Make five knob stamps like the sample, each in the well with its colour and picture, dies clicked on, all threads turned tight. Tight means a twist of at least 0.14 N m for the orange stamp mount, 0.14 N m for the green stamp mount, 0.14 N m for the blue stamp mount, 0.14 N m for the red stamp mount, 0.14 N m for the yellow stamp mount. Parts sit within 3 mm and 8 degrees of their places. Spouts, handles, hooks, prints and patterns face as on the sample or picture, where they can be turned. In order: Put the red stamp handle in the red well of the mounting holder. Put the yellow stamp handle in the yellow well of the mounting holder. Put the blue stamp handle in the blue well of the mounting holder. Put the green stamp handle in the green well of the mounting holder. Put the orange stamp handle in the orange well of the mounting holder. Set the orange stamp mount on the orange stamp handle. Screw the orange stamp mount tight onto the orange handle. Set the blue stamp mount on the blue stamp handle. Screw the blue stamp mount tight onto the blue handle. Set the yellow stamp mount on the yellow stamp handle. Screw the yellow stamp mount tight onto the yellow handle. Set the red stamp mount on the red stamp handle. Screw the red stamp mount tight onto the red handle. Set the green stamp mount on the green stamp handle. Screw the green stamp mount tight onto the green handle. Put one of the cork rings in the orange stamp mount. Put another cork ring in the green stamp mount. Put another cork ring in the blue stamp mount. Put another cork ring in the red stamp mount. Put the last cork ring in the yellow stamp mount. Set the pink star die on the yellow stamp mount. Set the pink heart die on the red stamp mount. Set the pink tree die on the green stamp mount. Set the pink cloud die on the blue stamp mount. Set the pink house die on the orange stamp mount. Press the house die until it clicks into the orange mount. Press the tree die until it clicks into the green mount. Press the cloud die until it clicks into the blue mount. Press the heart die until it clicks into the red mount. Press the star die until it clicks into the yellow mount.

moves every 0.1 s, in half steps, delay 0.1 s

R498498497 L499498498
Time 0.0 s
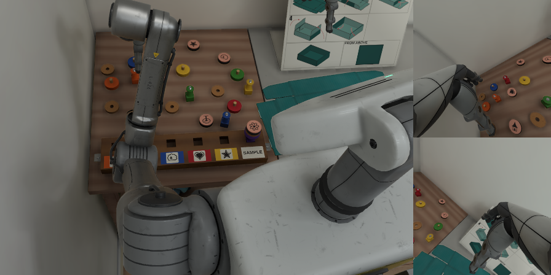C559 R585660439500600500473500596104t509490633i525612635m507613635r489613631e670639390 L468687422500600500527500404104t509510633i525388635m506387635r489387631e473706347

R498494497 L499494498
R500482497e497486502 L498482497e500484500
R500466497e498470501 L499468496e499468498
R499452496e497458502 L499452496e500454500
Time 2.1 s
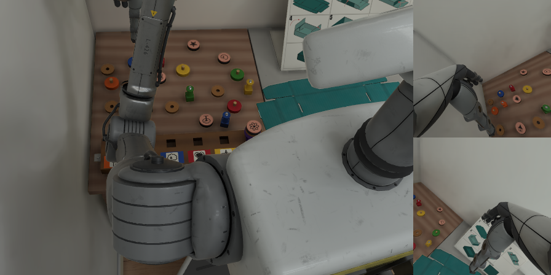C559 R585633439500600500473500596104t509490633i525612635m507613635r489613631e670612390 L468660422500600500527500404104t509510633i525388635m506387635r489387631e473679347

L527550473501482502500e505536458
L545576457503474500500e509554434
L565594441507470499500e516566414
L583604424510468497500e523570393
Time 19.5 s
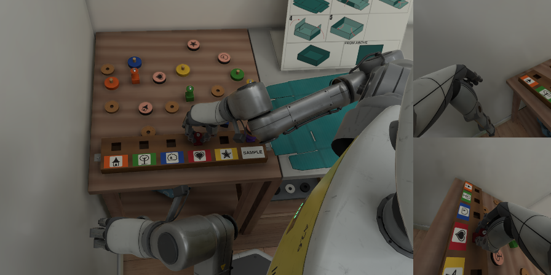C559 R513725379497600500403497526008t517539633i526562635m506563635r489546560e624669395 L475700307497594535600502504104t509510633i525388635m506387635r489387631e518707223

Rt500499500i500501500m500501500
R502496499
R502494499t500499500i500501500m500501500
Ri500501500m500501500
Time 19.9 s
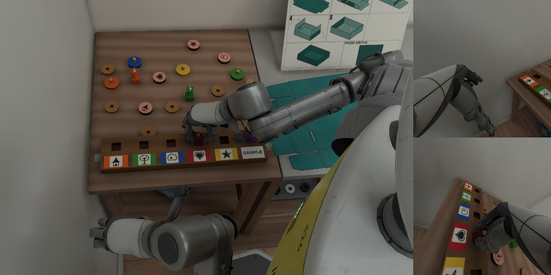C559 R513725379497600500403497526011t516537633i526564635m506565635r489546560e624668395 L475700307497594535600502504104t509510633i525388635m506387635r489387631e518707223

R500496497t500497500i500503500m500503500
R500496497t499493500i500508500m500508500r500499503
R500494497t498489500i500511500m500510500r500498506
R500488497t498488500i500512500m500511500r500497507
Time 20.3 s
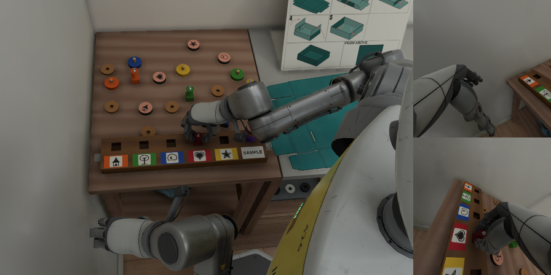C559 R513724379497600500403497526021t516532633i526569635m506570635r489546562e624668395 L475700307497594535600502504104t509510633i525388635m506387635r489387631e518707223

R500480497t498491501i500509500m501508501r500498507
R500470497r500500505
R503462500
R516466518m500501500r500500502
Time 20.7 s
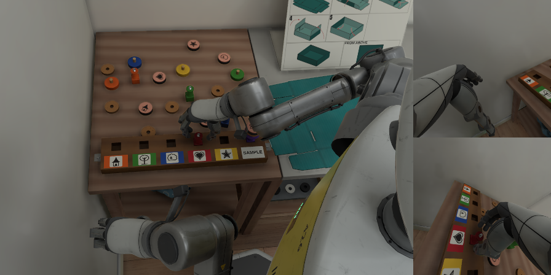C559 R513720379497600500403497526042t514522634i526580635m507580636r489543570e624667397 L475700307497594535600502504104t509510633i525388635m506387635r489387631e518707223

R531474539499498498500
R550484563e548410531
R562490578502498499500e555394528
R567496585502496499500e555392518
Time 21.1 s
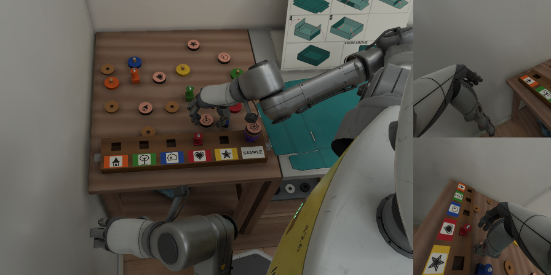C559 R520716389497600499403498525043t514521635i526580635m507580635r489543571e629655402 L475700307497594535600502504104t509510633i525388635m506387635r489387631e518707223

R568498586e549396510
R568500586502498499500e537400509
R568500586502498499500e526406507
R565500586502498499500
